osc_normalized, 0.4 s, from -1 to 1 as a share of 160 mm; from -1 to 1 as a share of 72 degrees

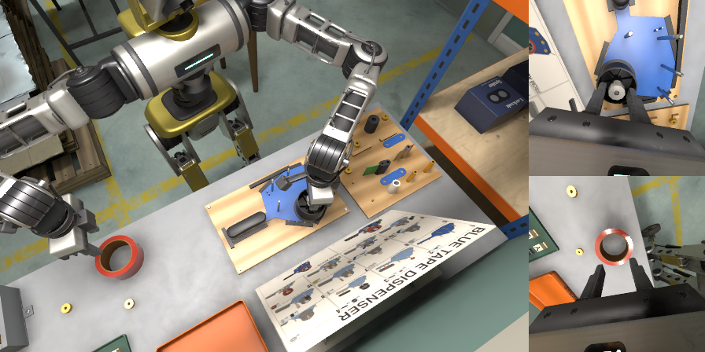R 264 -406 1005, 0 0 -100, -96 29 0, 44. L 467 57 936, -1 -2 -100, -83 56 0, 37. Base. Camera 653 -209 1659, -38 26 -89, 61 79 -3

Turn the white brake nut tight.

[0.000, 0.000, 0.000, 0.000, 0.000, 0.000, 0.20, 0.001, 0.004, 0.005, 0.008, 0.008, 0.531, 0.32, 0.000, 0.000, 0.000]
